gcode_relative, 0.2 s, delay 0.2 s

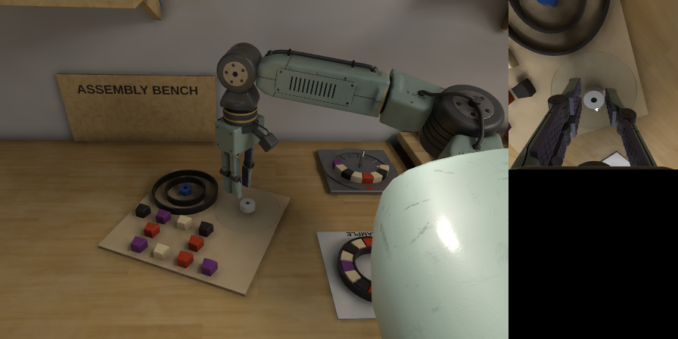R 679 251 71, 0 0 -100, 72 -70 0, 29. Base. Camera 44 261 543, 82 -5 -57, -4 -100 3

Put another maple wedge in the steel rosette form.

G91 G1 X-20.4 Y36.0 Z-2.3 A-0.4 B0.2 C6.9 S29.3
